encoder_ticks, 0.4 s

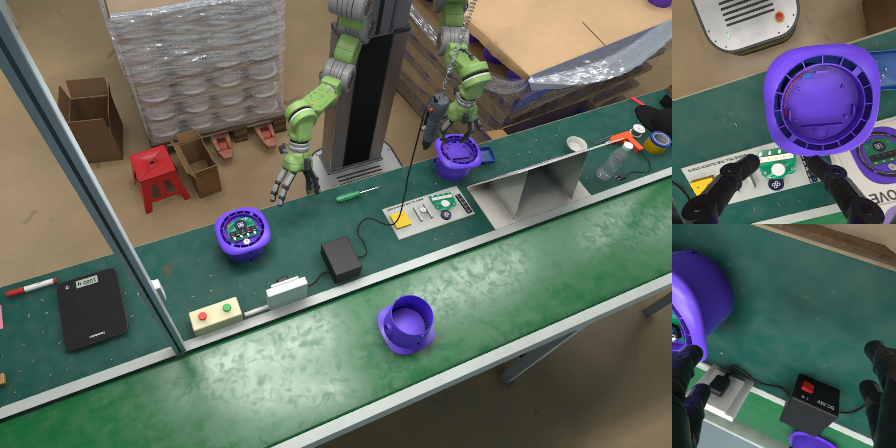R joints 45 -31 69 74 156 104 -5, 423 -493 135, 40 -21 -89, -25 91 -32, 126, tips 18 -74 147, 18 74 147, -18 74 147, -18 -74 147. L joints -22 -36 95 58 69 -159 -17, 408 67 194, 0 1 -100, 31 95 0, 126, tips 18 96 133, 18 -99 132, -18 -29 151, -18 29 151. Torso joints 688. Base. Camera 1281 -817 1400, -47 27 -84, 38 92 8
2564,1695,2834,2887,3820,3230,1989,126,18,-74,147,18,74,147,-18,74,147,-18,-74,147,1799,1636,3130,2702,2836,241,1858,126,18,96,133,18,-99,132,-18,-29,151,-18,29,151,688,0,0,2048

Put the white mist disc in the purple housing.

2564,1696,2834,2885,3820,3229,1989,126,18,-74,147,18,74,147,-18,74,147,-18,-74,147,1792,1713,3057,2703,2831,254,1783,126,18,96,133,18,-99,132,-18,-21,147,-18,22,147,688,0,0,2048
